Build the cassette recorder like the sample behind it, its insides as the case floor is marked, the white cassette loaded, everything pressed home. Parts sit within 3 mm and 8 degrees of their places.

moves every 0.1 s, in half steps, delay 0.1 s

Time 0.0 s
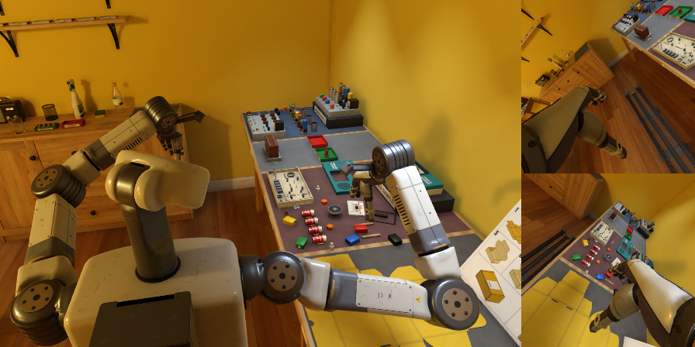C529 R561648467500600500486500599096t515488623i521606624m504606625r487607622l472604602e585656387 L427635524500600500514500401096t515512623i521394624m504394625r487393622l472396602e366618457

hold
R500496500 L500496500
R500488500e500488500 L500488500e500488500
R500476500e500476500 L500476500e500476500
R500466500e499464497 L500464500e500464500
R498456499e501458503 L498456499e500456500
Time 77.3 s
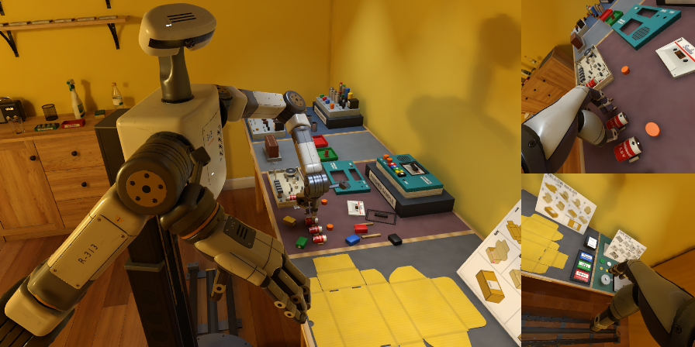C529 R492600344500600500599500484096t515488623i521606624m504606625r487607622l472604602e409608344 L537711549499600500513500401034t515478624i524428625m506429625r490460566l478461560e520618587

hold
hold
L500504500
L500506500
L500512500
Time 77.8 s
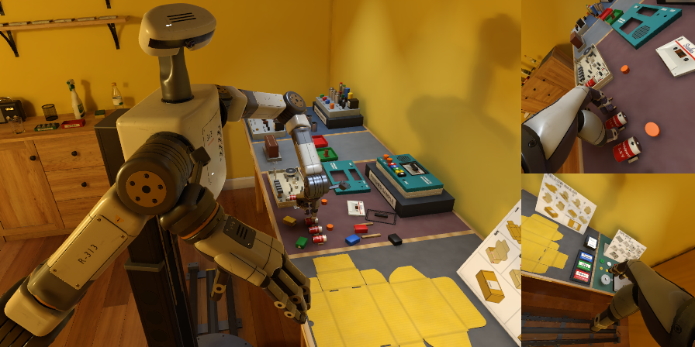C529 R492600344500600500599500484096t515488623i521606624m504606625r487607622l472604602e409608344 L537712549500600500514500401034t515478624i524428625m506429625r490460566l478461560e520618587

L500516500
L500520500
L500520500
L500514500
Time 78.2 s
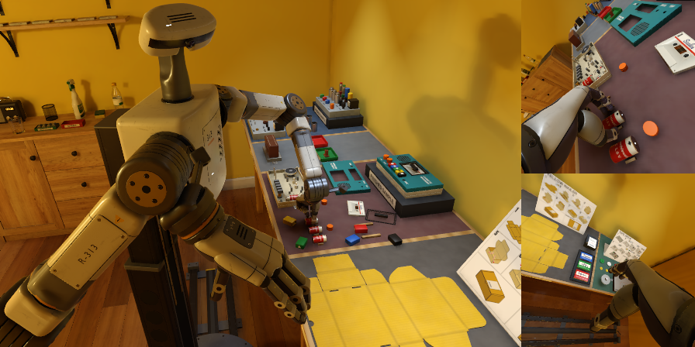C529 R492600344500600500599500484096t515488623i521606624m504606625r487607622l472604602e409608344 L537715549500600500514500401034t515478624i524428625m506429625r490460566l478461560e520620585

L500510500t500495500i500504500m500505500
hold
Lt500495500i500504500m500505500
Lt500496500i500504500m500505500
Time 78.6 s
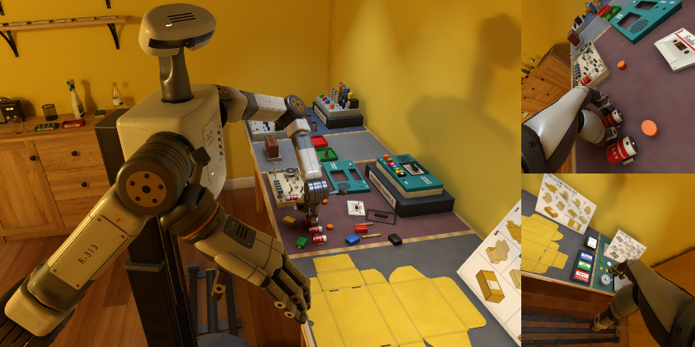C529 R492600344500600500599500484096t515488623i521606624m504606625r487607622l472604602e409608344 L537717549500600500514500401026t515473624i524432625m506433625r490460566l478461560e520621585

Lt500496500i500504500m500505500
Lt500501500i500504501m500500499
Lt500497499i499500500m500502499
Lt500492498i499501499m500504499r500500498l501500499
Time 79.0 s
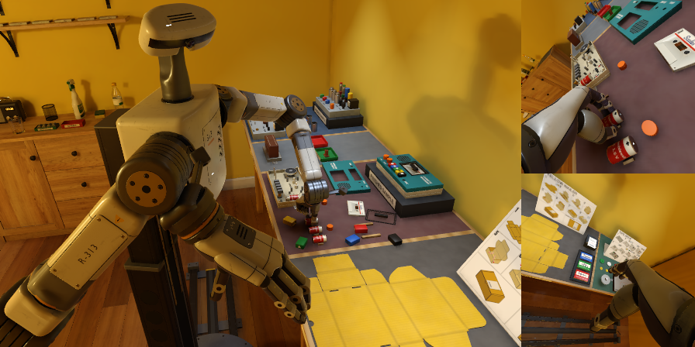C529 R492600344500600500599500484096t515488623i521606624m504606625r487607622l472604602e409608344 L537717549500600500514500401023t515473625i524435626m506435626r490460566l478461560e520621585

Lt501487497i499503499m500506499r500500497l501500497
Lt501487497i499505499m500506498
Lm500507498r500500497l501500497
L500498500m499507497r500500497
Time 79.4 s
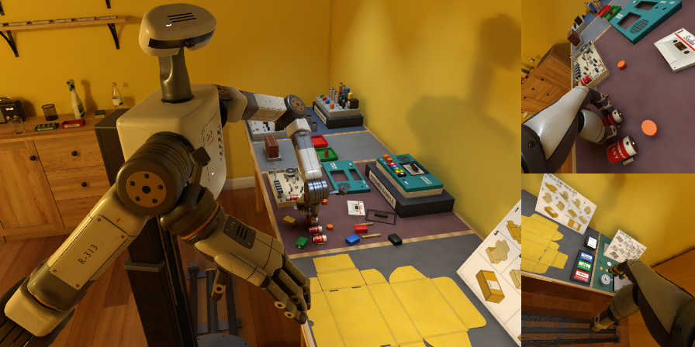C529 R492600344500600500599500484096t515488623i521606624m504606625r487607622l472604602e409608344 L537717549500600500514500401021t515471624i523435625m507435626r490460564l479461557e520621585

L500494500r500500497l501499498
L500488500r500500497l500500498
L500484500
L500480500501498498500t500488497m500506498r500499497l500500498
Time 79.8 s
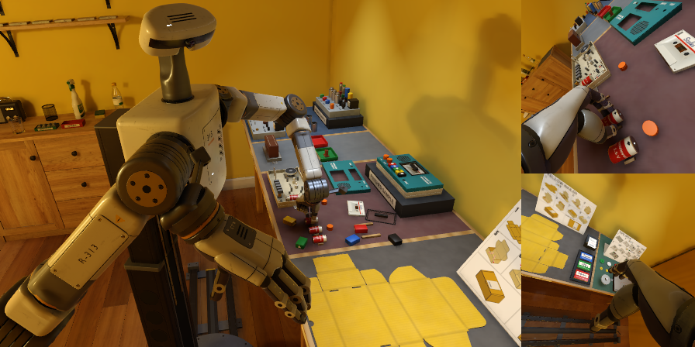C529 R492600344500600500599500484096t515488623i521606624m504606625r487607622l472604602e409608344 L537716549500600500514500401021t515471624i523435625m506436625r490460560l479461554e520620585

L499476504501492498500e500484507
L499478512500476500500e498484511
L501482517500462500500r500499498l500499499
L499488523500444500500
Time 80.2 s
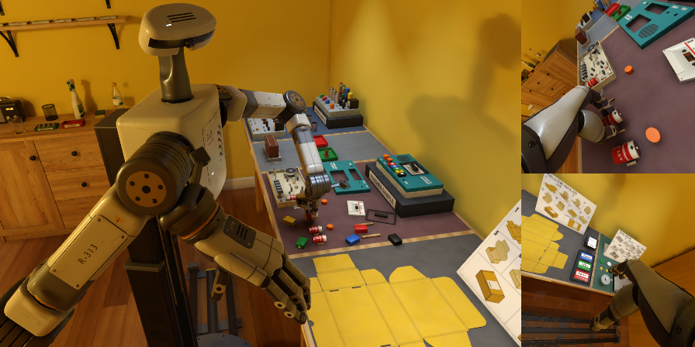C529 R492600344500600500599500484096t515488623i521606624m504606625r487607622l472604602e409608345 L537711550500600500524500403021t515471624i523435625m506436626r490459558l479460552e520617587

L499490531500432500500
L498492535500424500500i500505498r499498499l500499499
L498492535498422499500
L496492535500420500500
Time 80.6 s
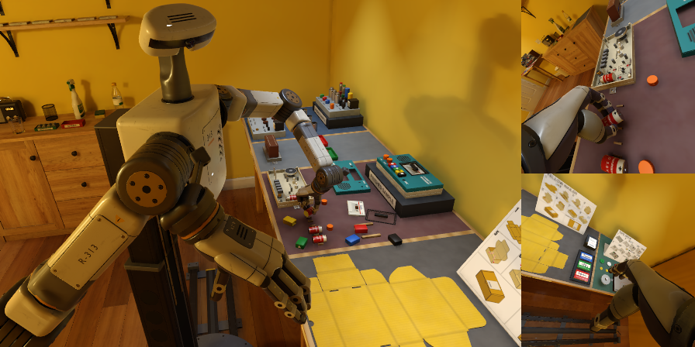C529 R492600344500600500599500484096t515488623i521606624m504606625r487607622l472604602e409608344 L537709556500600500566500425021t515471624i523435625m506436626r490458556l478459551e517617590

L496494535499422502500
L498492535499420502500
L498492535500420500500
L498492535500422500500
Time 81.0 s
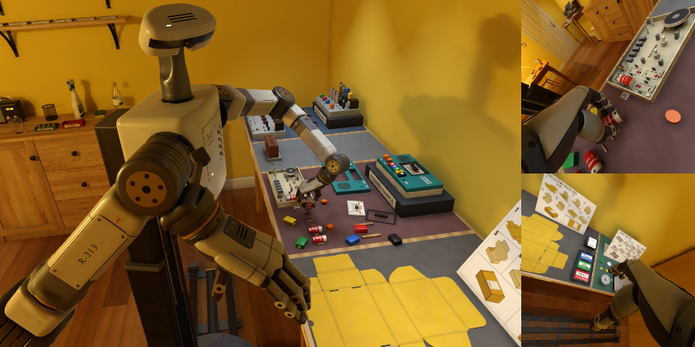C529 R492600344500600500599500484096t515488623i521606624m504606625r487607622l472604602e409608344 L536708563500600500594500465021t515471624i524435625m506436626r490457556l478459551e511616596

L497494537500420500500
L497494537498420499500e462480532
L497492534498422499500
L498492535500422500500
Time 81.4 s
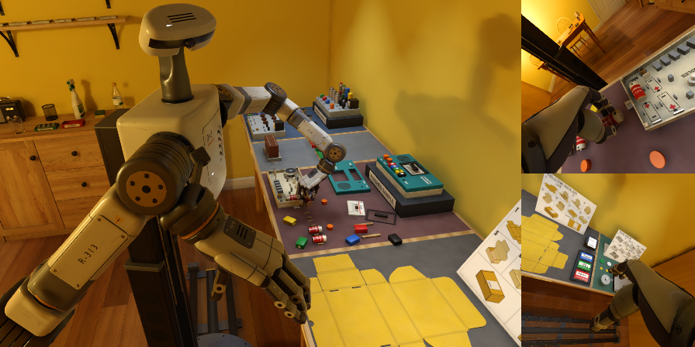C529 R492600344500600500599500484096t515488623i521606624m504606625r487607622l472604602e409608344 L536707570500600500598500520021t515471624i524435625m506436626r490457556l478459551e504613602

L496494535500422500500
L497492537500420500500
L497492537500420500500
L498492535498420499500
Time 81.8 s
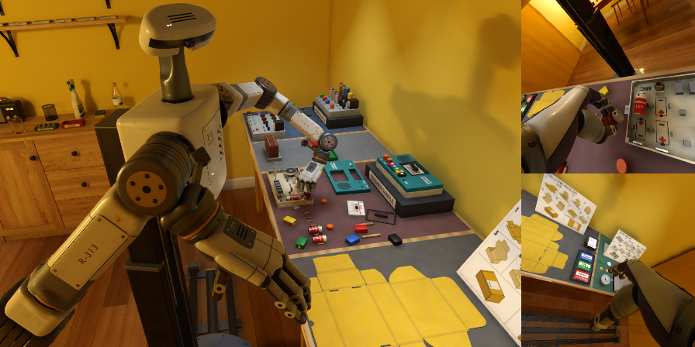C529 R492600344500600500599500484096t515488623i521606624m504606625r487607622l472604602e409608344 L535705577500600500573500569021t515471624i524435625m506436626r490457556l478459551e494609609

L497492534498422499500
L497492534500424500500
L498494532500426500500
L497498529500436500500
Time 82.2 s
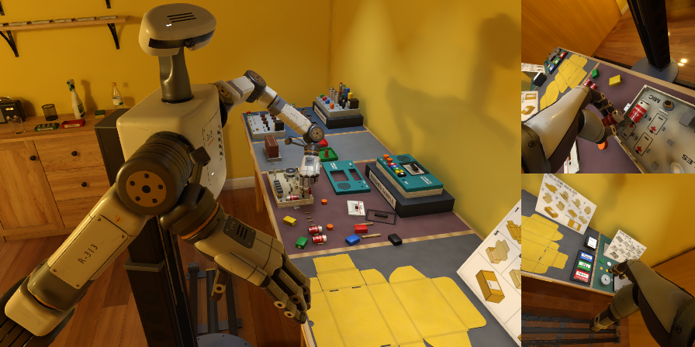C529 R492600344500600500599500484096t515488623i521606624m504606625r487607622l472604602e409608344 L535704584500600500526500597021t515471624i524435625m506436626r490457556l478459551e484604614

L497502522501450498500
L498506513501468498500
L498510506500482500500
L502512501
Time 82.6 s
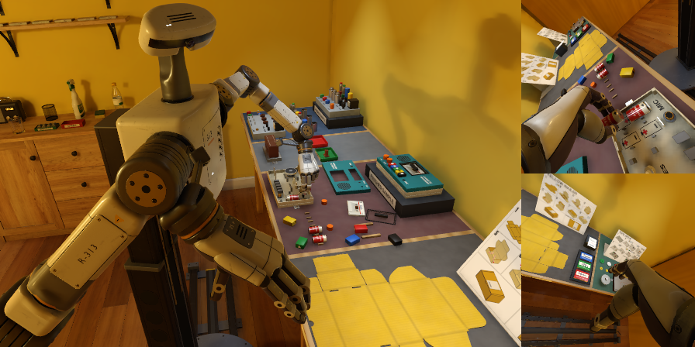C529 R492600344500600500599500484096t515488623i521606624m504606625r487607622l472604602e409608344 L534704589500600500488500599021t515471624i524435625m506436626r490457556l478459551e478599616

L500512500
L500508500
L500506500
L500502500
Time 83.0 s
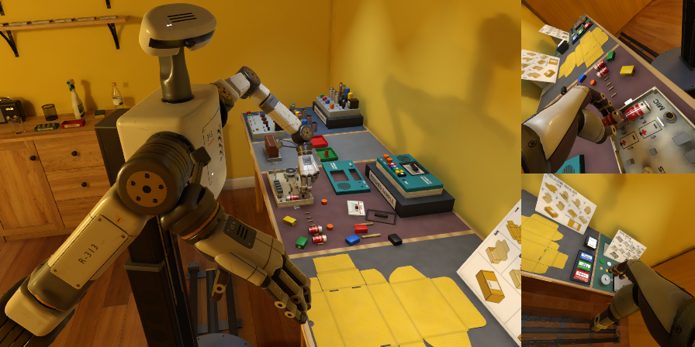C529 R492600344500600500599500484096t515488623i521606624m504606625r487607622l472604602e409608344 L535706589500600500486500599021t515471624i524435625m506436626r490457556l478459551e479600616

hold
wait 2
L498500499499504497500
L498504499
L497506498499504497500
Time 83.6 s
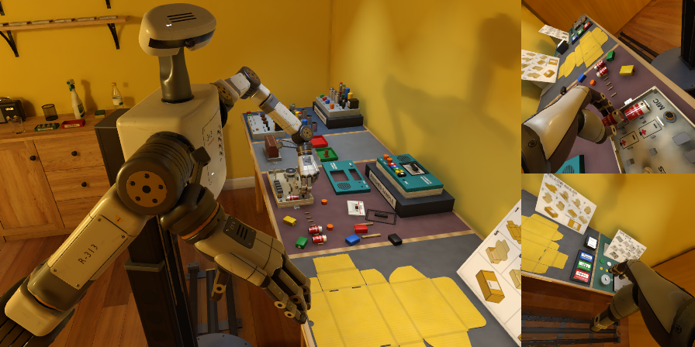C529 R492600344500600500599500484096t515488623i521606624m504606625r487607622l472604602e409608344 L535707589500600500487500599021t515471624i524435625m506436626r490457556l478459551e479600616

L498508499501504498500t499488497i500504499
L498510499
L500512500
L500512500
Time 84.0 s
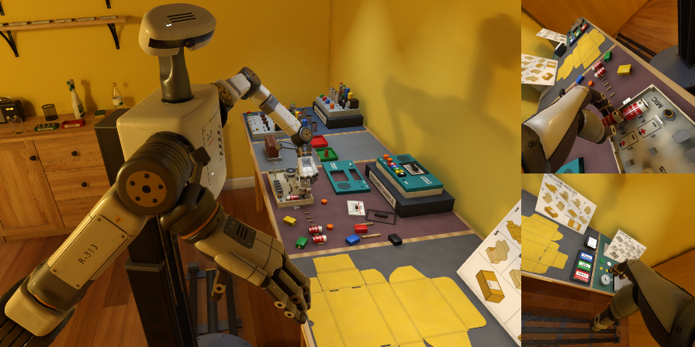C529 R492600344500600500599500484096t515488623i521606624m504606625r487607622l472604602e409608344 L534708588502600500490500599021t514471624i524435625m506436626r490457556l478459551e479601615

L500512500
L500512500
L500512500
L500512500
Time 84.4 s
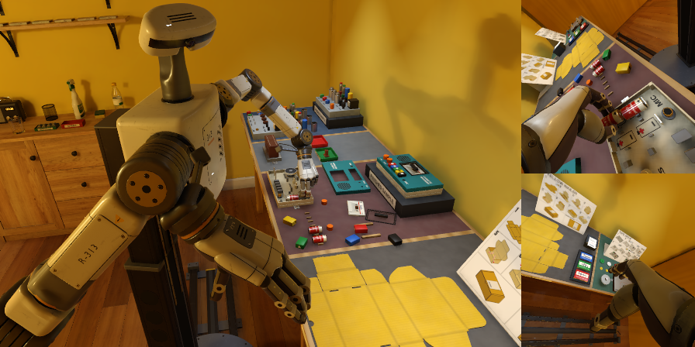C529 R492600344500600500599500484096t515488623i521606624m504606625r487607622l472604602e409608344 L534711589502600500490500599021t514471624i524435625m506436626r490457556l478459551e481603615

L500514500
L499512502
hold
L500500500
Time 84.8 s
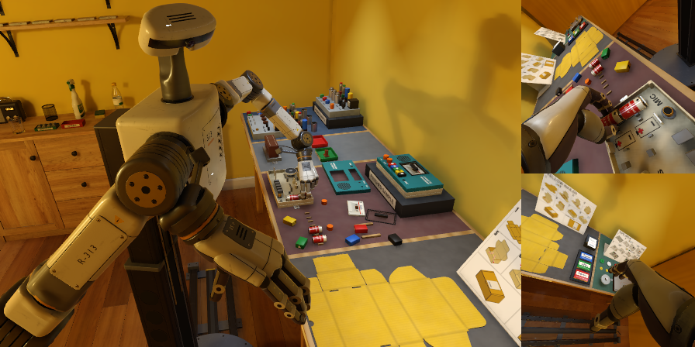C529 R492600344500600500599500484096t515488623i521606624m504606625r487607622l472604602e409608344 L534713588502600500490500599021t514471624i524435625m506436625r490457556l478459551e481604614

Lt501488497
hold
hold
hold
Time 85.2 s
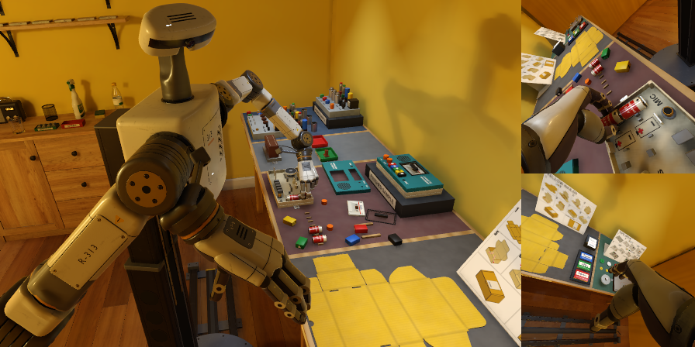C529 R492600344500600500599500484096t515488623i521606624m504606625r487607622l472604602e409608345 L534713588502600500490500599021t514471624i524435625m506435626r490457556l478459551e481604615

hold
L499502502t501492498i499503499m500505498
Lt500498500i500501500m500501500
Lt500501500i500499500m500499500
Lt500503500i500497500m500497500
Li500497500m500497500
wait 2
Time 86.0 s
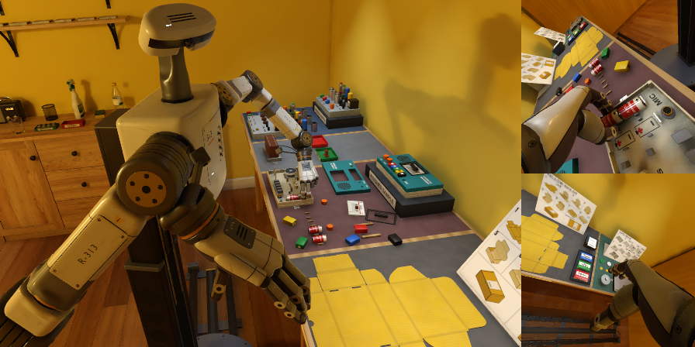C529 R492600344500600500599500484096t515488623i521606624m504606625r487607622l472604602e409608344 L534713588502600500490500599025t514474625i524433625m506434625r490457556l478459551e481604615

Lm500498501
L500500500i501498500
L500494500500498500500
L502488501499496502500t501492500i500497501m500499500r501503510l501502509
L503480502499494502500t501495499i499500500m500503499
L502478504t502484496i498507499m500509497r500501506l501501505
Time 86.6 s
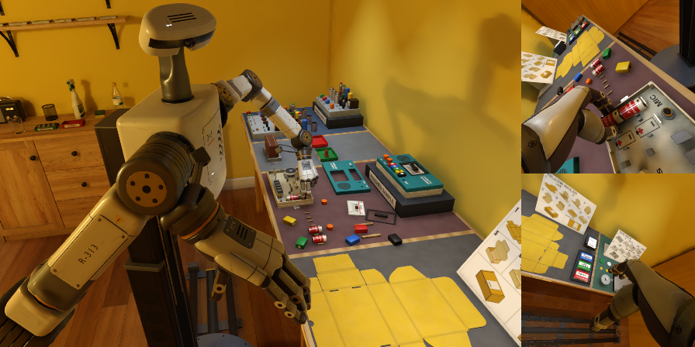C529 R492600344500600500599500484096t515488623i521606624m504606625r487607622l472604602e409608344 L534711589501600500488500599025t515471625i524430625m506432626r490460561l479461556e481603615

L501484503501498503500t500496500i500506500m500506500r500500502l500500502
L500494500501498503500t500500501i500510501
L501500498500498500500t499502502m500502501
Lt500499501m500504500
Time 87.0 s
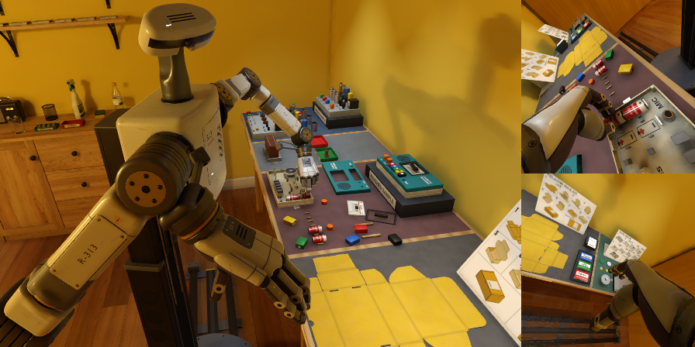C529 R492600344500600500599500484096t515488623i521606624m504606625r487607622l472604602e409608344 L534708589500600500486500599011t515465624i524439626m506439625r490460565l479461560e480601615

L500502500t501492497i499505498m500505498l500500499
L499504502t502478491i498511495m500511495r500499498l500500497
L499510502t500501500i501500500m500501500r500500501l501500500
L501516503m500498502
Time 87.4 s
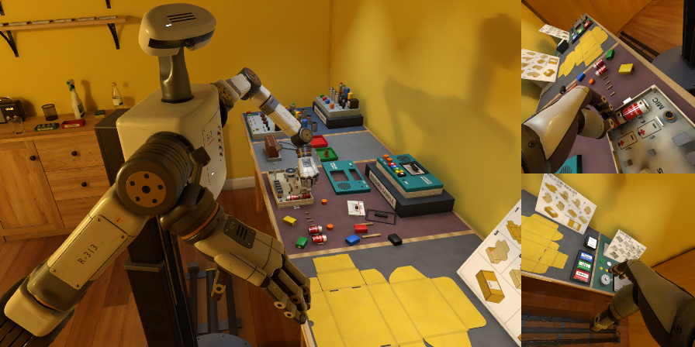C529 R492600344500600500599500484096t515488623i521606624m504606625r487607622l472604602e409608344 L534709589500600499486501599000t516454621i523445624m506446622r490460565l478461558e480601615

L501522503i501497501l500500502
L499526504i500498501m500496503
L498526503
L499522504t500499500
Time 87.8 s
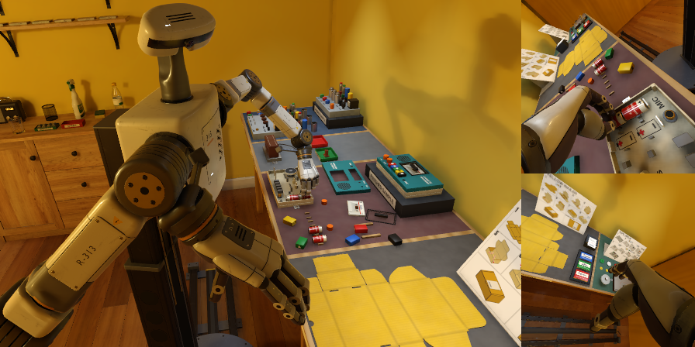C529 R492600343500600500599500484096t515488623i521606624m504606625r487607622l472604602e409608345 L534711588501600499486501599004t515463624i524442626m506447622r490460566l479461560e481603615

Lt501493498i499504498m500497502r500500498l500500498
Lr500500497
Ll501500497
Lr500500498l501499498
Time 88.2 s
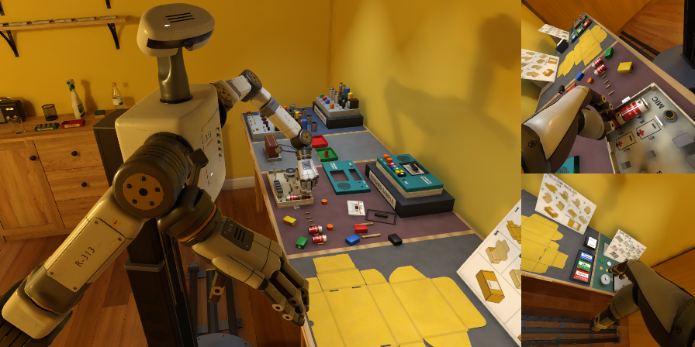C529 R492600343500600500599500484096t515488623i521606624m504606625r487607622l472604602e409608345 L534711588501600499486501599002t515463624i523444625m506447621r491460565l478461558e481603615

Lr499499498
L501516506
L501514506
L501508506
L499498504
L501490503502502501500
